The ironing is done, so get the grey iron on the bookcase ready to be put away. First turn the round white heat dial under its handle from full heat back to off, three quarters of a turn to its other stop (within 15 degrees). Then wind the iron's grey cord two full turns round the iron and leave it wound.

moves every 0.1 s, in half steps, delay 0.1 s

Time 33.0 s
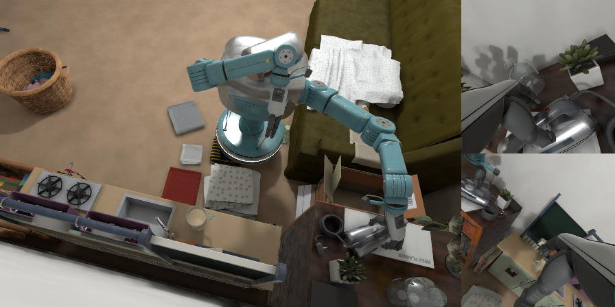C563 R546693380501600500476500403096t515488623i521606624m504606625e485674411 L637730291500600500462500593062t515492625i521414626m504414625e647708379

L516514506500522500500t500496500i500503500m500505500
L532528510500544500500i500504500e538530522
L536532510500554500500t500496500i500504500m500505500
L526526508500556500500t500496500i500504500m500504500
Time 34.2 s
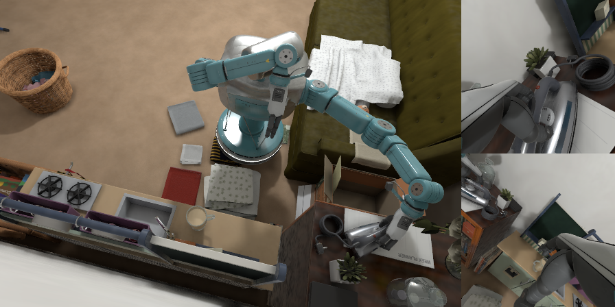C563 R546693380501600500476500403096t515488623i521606624m504606625e485674411 L644738293500600500541500591046t516484624i521422625m504422625e651713381

Lt499500500i500501500
Lt500494500i500506500m500506500
Lt500488500i500512500m500511500
Lt500501500i500511500m500511500
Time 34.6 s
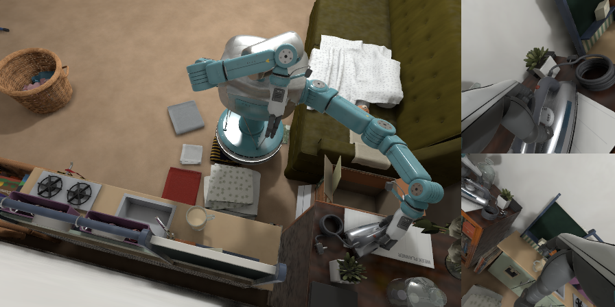C563 R546693380501600500476500403096t515488623i521606624m504606625e485674411 L643738293500600500541500591042t515483624i521425625m504425625e651713381

Lt500497500i500501500m500498500
Lt500492499i500501499m500496500
Lt501486497i500503498m500498499
hold
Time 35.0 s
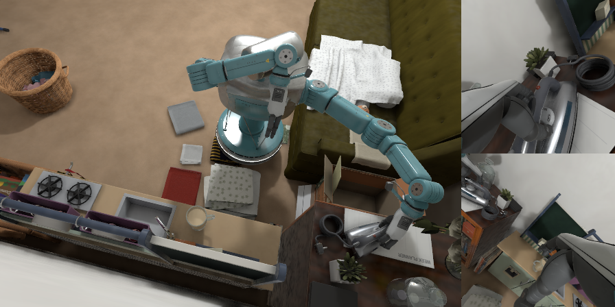C563 R546693380501600500476500403096t515488623i521606624m504606625e485674411 L644738293500600500540500591036t516479624i521429625m504428625e651713381

Lt500487497i500508498m500504499
Lt500489498i500508499
hold
L500502498500478500500
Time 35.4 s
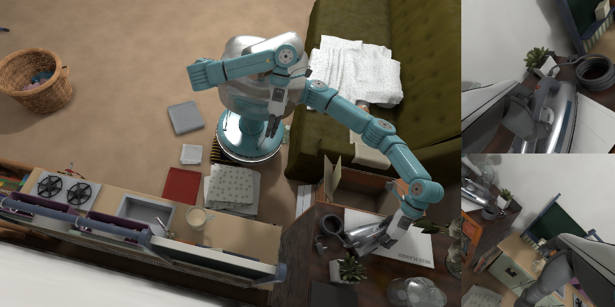C563 R546693380501600500476500403096t515488623i521606624m504606625e485674411 L644738294500600500540500591032t516477624i521430625m504431624e651713381

L500502498500444500500e526510520
L500502498500420500500t501488498
L500502498498412500500
L500502498498410500500
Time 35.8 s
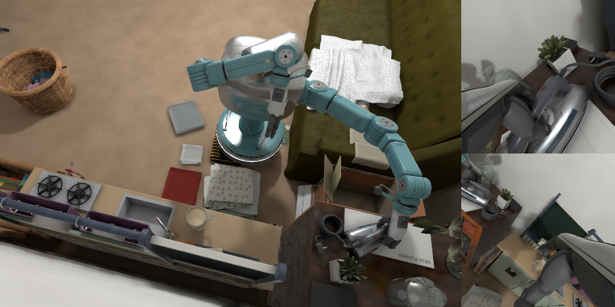C563 R546693380501600500476500403096t515488623i521606624m504606625e485674411 L643738293500600501499499600031t514477624i521431625m504431624e654714384

L500502498500410500500t503487498i499507499m500502500e476492482
L500502498500410500500
L500502498500410500500
L500502498500410498500
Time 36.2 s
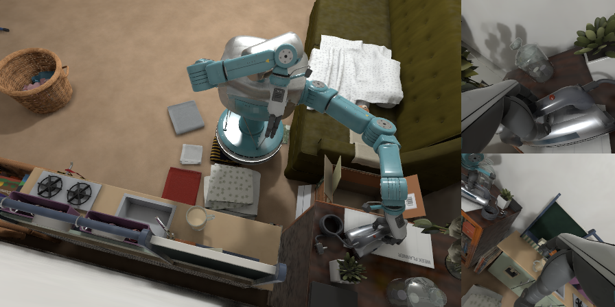C563 R546693380501600500476500403096t515488623i521606624m504606625e485674411 L643738293499600500438500578031t514477624i521431625m504432624e650712381

L500502498500410498500
L500502500500434498500
L500502500502468500500t504487497i500508498
hold
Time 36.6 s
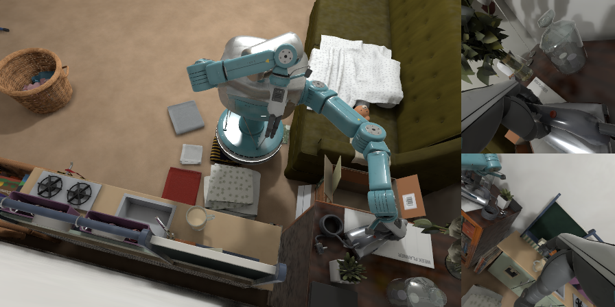C563 R546693380501600500476500403096t515488623i521606624m504606625e485674411 L643738293500600499407500536031t514477624i521430625m504431624e637708373

hold
Lt504489498
Lt502495499i500504499m500501499
Lt499500500i499500500m500499500
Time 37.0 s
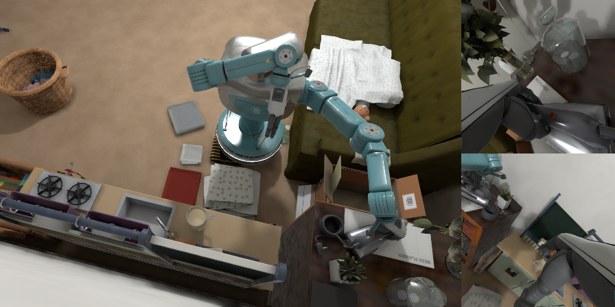C563 R546693380501600500476500403096t515488623i521606624m504606625e485674411 L643738293500600500406500535031t514477624i521430625m504431624e635708372

Lt500501500i500499500
L500502500t500501500i500498500m500498500
Lt500502500i500498500m500498500
Lt500503500i500497500m500496500
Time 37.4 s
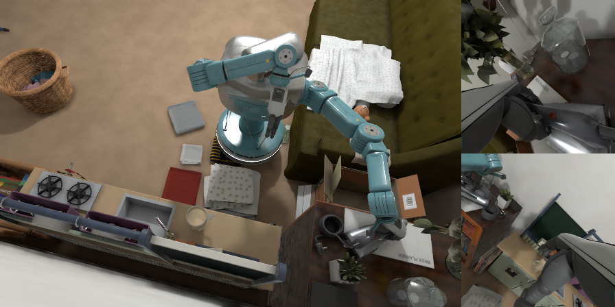C563 R546693380501600500476500403096t515488623i521606624m504606625e485674411 L643738293500600500406500535035t514479624i521428625m504430624e635708372

Lt501505500i500494500m500492501
Lm500491501
Li500497500m500491502
Lt501501500
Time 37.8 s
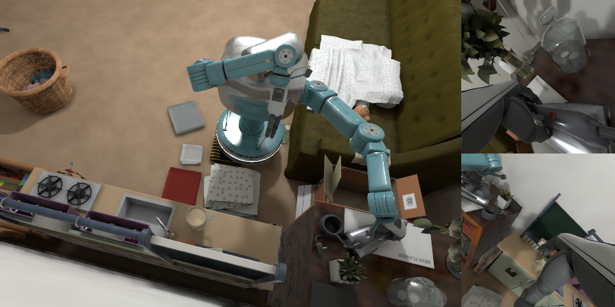C563 R546693380501600500476500403096t515488623i521606624m504606625e485674411 L643738293500600500406500535045t514483624i521423625m504424624e635708372

Lm500494502
hold
L502504498500522500500
L502504498500558500500e564516533
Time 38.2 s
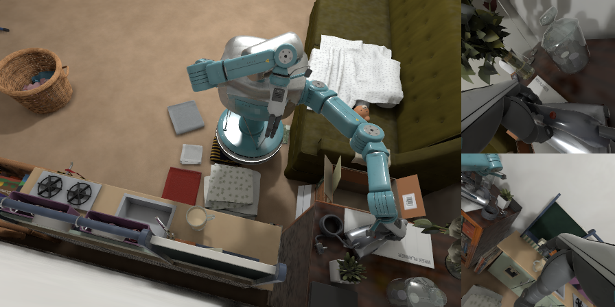C563 R546693380501600500477500403096t515488623i521606624m504606625e485674411 L643738293500600500407500536047t515484624i521422625m504422625e635708372

L502504500500582502500
L502504500500590502500m500497501
L500502500500590502500m500503500
L500498500500590502500m500504499
